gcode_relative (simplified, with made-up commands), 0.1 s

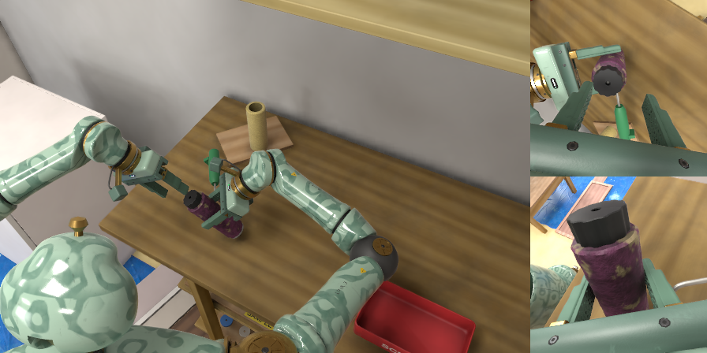R 556 -127 891, 0 73 -68, 100 1 1, 53. L 559 -63 988, 0 -53 -85, 36 79 -49, 60. Base. Camera -103 -260 1778, 65 -1 -76, -8 -99 -6

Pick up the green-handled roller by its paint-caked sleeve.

T1 G91 G1 X0.2 Y0.2 Z-4.0 A0.0 B0.0 C0.0 S42.9
